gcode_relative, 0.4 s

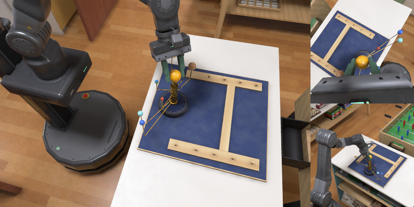R 598 -26 197, 26 -33 -91, -79 -61 0, 38. Camera 682 -452 758, -18 48 -86, 96 28 -4

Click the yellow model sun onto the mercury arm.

G91 G1 X-1.0 Y-0.6 Z-17.5 A0.0 B0.0 C0.0 S28.1
